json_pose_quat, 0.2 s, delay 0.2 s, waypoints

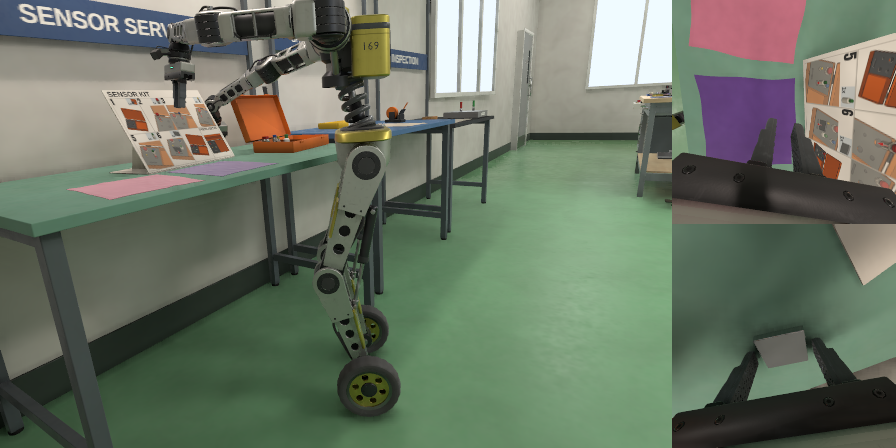R 598 -504 836, 20 -31 -93, 84 54 0, 69. L 539 -22 1031, 10 12 -99, 74 -67 -1, 20. Base. Camera 22 1366 1011, 3 -96 -28, -100 -1 -5
{"right": {"position": [0.598, -0.504, 0.836], "rotation": [0.167, 0.469, 0.863, -0.092], "gripper": 0.069}, "left": {"position": [0.539, -0.022, 1.031], "rotation": [0.036, -0.912, -0.403, -0.071], "gripper": 0.020}, "base": [0.000, 0.000, 0.000]}

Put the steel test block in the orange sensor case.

{"right": {"position": [0.598, -0.505, 0.837], "gripper": 0.063}}
